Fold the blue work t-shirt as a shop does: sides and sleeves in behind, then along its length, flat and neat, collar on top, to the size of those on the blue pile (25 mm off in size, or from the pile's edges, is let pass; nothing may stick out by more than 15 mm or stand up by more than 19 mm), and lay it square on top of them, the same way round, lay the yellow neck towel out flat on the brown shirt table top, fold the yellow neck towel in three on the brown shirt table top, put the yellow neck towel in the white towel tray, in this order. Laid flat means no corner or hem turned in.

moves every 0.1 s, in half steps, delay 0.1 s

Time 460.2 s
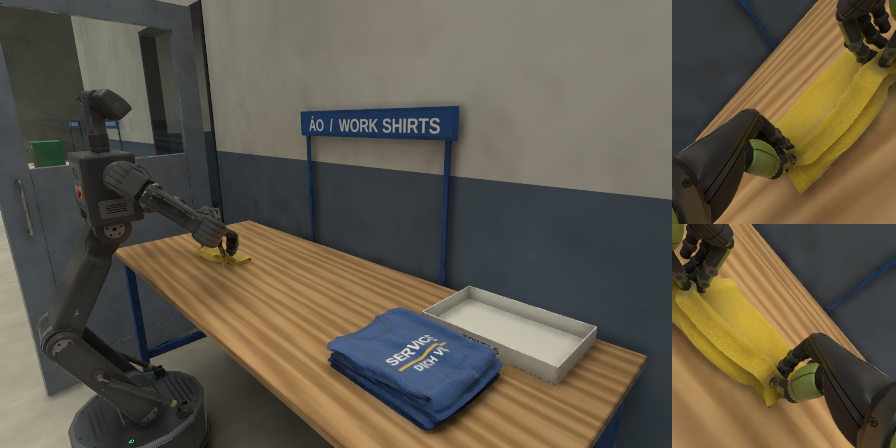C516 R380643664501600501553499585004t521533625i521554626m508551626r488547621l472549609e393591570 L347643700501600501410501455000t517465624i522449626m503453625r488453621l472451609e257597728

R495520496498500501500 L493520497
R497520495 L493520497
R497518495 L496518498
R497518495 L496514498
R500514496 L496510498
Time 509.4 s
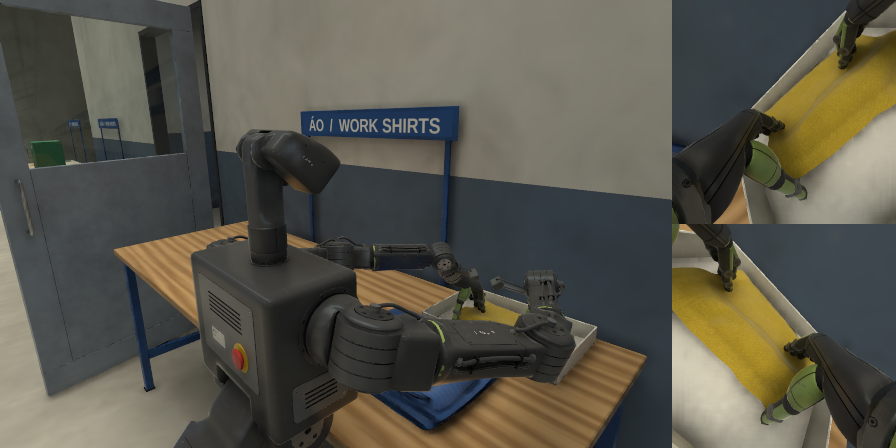C516 R625648486500600500560500580096t515489623i521604625m504604625r488605622l472603603e577596397 L595648523501600500411501454096t515510624i521399626m504396625r488395622l473399604e495595509

R493498496 L492498497m500501501
R493500496 L493498496
R493498496 L493498496
R492498495 L492498495
R492498495
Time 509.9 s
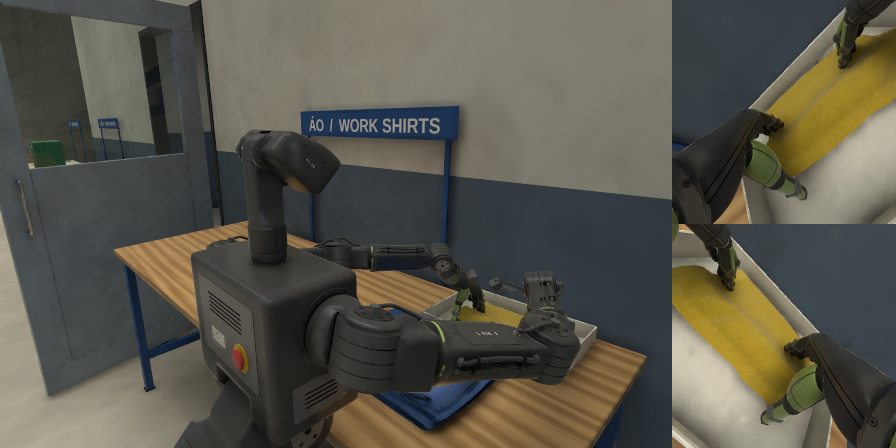C516 R624648485500600500560500580096t515489623i521604625m504604625r488605622l472603603e578596396 L593648522501600500411501454096t515510624i521396625m504395626r488395622l472399604e494595510

R493500496 L492500497m499502500
R495498497 L492500497
R495498497
hold
L497498498
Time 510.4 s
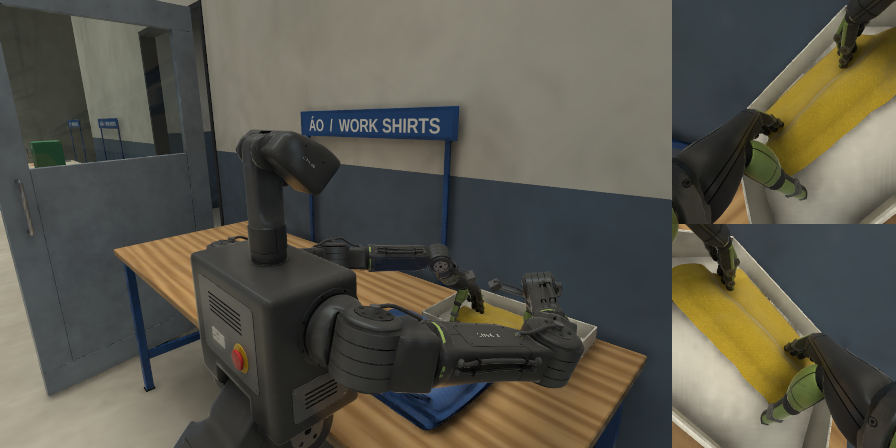C516 R623648484500600500560500580096t515489623i521604625m504605625r488605622l472603603e578596394 L592648521501600500411501454096t515510624i521396625m504396625r488395622l472399604e492596511

Lm500501500
Li501500500
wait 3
R496486499 L496486499
R497472498 L496474499
R499456497 L496456499m501501500e504474505
R501446496 L494446501
